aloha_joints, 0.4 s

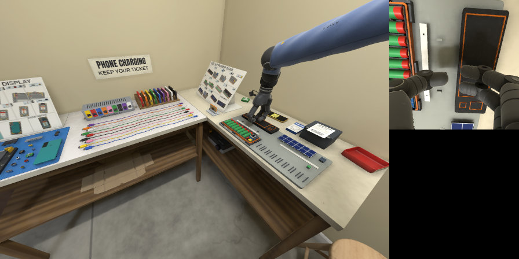R joints 126 10 -137 84 -53 39 -159, 886 -51 46, 1 0 -100, 79 -62 0, 18, tips 0 -21 159, 15 19 160, -15 19 160. Torso joints 445. Camera 136 31 476, 74 31 -60, 38 -92 0
[2.200, 0.167, -2.388, 1.462, -0.931, 0.676, -2.782, 0.12, 0.000, -0.021, 0.159, 0.015, 0.019, 0.160, -0.015, 0.019, 0.160, 0.445]

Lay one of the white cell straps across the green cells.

[2.150, 0.215, -2.319, 1.446, -0.918, 0.864, -2.783, 0.07, 0.000, -0.019, 0.159, 0.015, 0.015, 0.160, -0.015, 0.015, 0.160, 0.445]
